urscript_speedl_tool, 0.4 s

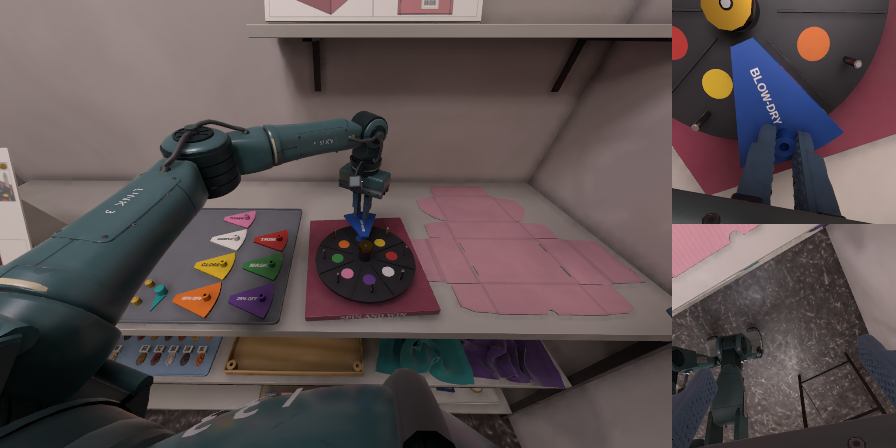R 471 251 118, 0 100 0, 96 0 -27, 110. L 66 353 465, 1 100 0, -85 1 53, 15. Base. Head 16 40. Camera 1303, 0 64 77, 100 0 0

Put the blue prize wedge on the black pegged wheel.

speedl(in_tool([0.000, 0.000, 0.000, 0.00, 0.00, 0.00]), a=5) # right
rq_move(0) # right
speedl(in_tool([0.000, 0.000, 0.023, 0.01, -0.01, 0.00]), a=5) # left
rq_move(255) # left
set_base([0.000, 0.000, 0.000])
set_head([0.00, 0.00])
